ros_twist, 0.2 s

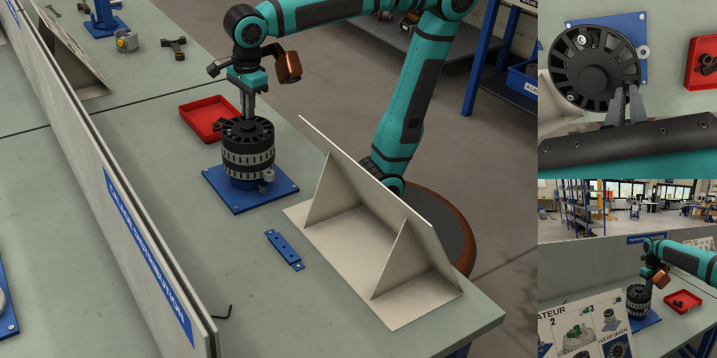R 474 32 188, 0 0 -100, 34 -94 0, 8. Base. Camera 765 1186 894, -23 -76 -61, -96 29 -1

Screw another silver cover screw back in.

twist: {linear: {x: 0.002, y: 0.000, z: -0.001}, angular: {x: 0.01, y: 0.03, z: -0.04}}
gripper: {position: 0.000}
cmd_vel: {linear: {x: 0.000, y: 0.000}, angular: {z: 0.00}}
